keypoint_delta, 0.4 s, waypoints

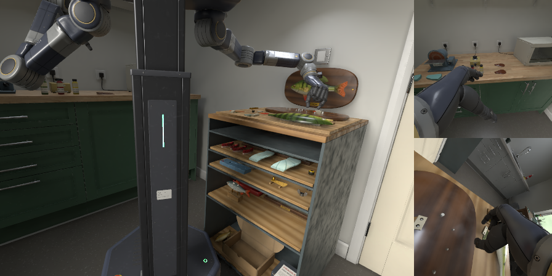R 502 78 942, -21 97 -10, 43 0 -90, 25, tips 15 19 124, 15 74 125, 6 43 73, -10 39 64, -22 40 57. L -592 -151 1030, 23 77 60, 80 21 -56, 96, tips 15 12 123, 21 -106 124, 4 -106 125, -13 -107 122, -28 -104 102. Base. Camera 1010, 1 26 97, 100 -4 0

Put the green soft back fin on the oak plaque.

R478518458477492505469492492t500500500m500500500r500501502l500500502 L500500500500500500500500500 B500500500
